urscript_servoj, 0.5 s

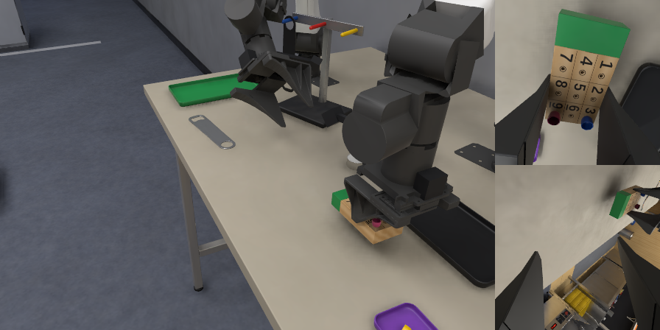R joints 34 13 114 8 58 34, 356 31 90, 20 77 -61, -31 64 70, 75. L joints -5 20 98 62 89 78, 409 287 51, 1 -1 -100, -99 11 -1, 49. Camera 792 603 428, -42 -73 -54, -86 51 -3
servoj([0.5913, 0.2273, 1.9916, 0.1429, 1.0191, 0.5978]) # right
rq_move(1) # right
servoj([-0.0928, 0.3426, 1.7040, 1.0883, 1.5602, 1.3694]) # left
rq_move(87) # left

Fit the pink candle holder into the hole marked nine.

servoj([-0.2430, 0.4763, 1.5978, 1.0678, 1.5637, 1.2205]) # left
rq_move(104) # left
